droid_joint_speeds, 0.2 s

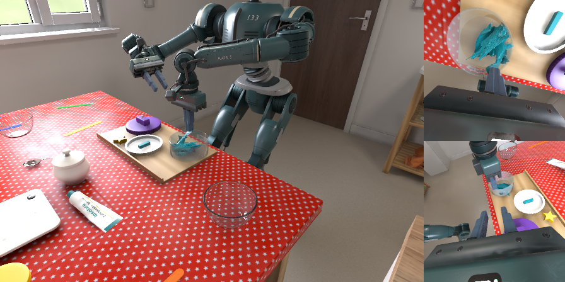R joints 55 34 -46 93 -84 68 -40, 518 -45 910, 10 82 -57, 99 -13 -1, 30. L joints 92 25 -100 75 94 -82 -129, 546 131 820, 0 1 -100, 2 -100 -1, 0. Torso joints 290. Base. Camera 1056 683 1196, -65 -58 -50, -67 74 0

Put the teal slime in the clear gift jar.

[0.00, 0.00, 0.00, 0.00, 0.00, 0.00, 0.00, 0.73, -0.03, 0.10, 0.02, -0.06, -0.02, -0.01, -0.51, 0.99, 0.000, 0.000, 0.000, 0.00]
